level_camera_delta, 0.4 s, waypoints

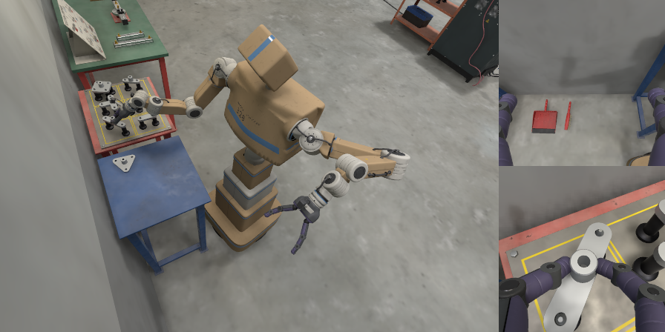R -599 1068 977, -74 67 -1, -1 0 100, 18, tips 0 -16 145, 0 18 146. L 207 802 298, -63 63 -46, -54 7 84, 126, tips 0 75 146, 0 -74 147. Base. Camera 1171, 10 82 56, 99 -12 0

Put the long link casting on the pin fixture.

R500506500500500500486t500505498i500491497 L500500500 B500500500
